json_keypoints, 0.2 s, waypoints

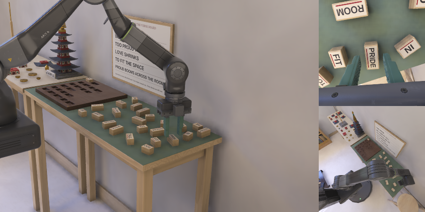R 544 -373 782, 0 0 -100, 96 -29 0, 38. Base. Camera -294 -1294 1324, 60 72 -34, 77 -63 3
{"arm": {"points": [543.7, -373.5, 901.8, 516.0, -365.0, 781.8, 571.6, -381.9, 781.8]}, "base": [0.0, 0.0, 0.000]}

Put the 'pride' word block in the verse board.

{"arm": {"points": [543.5, -373.9, 888.7, 515.9, -365.4, 768.7, 571.5, -382.3, 768.8]}, "base": [-0.1, -0.2, 0.000]}
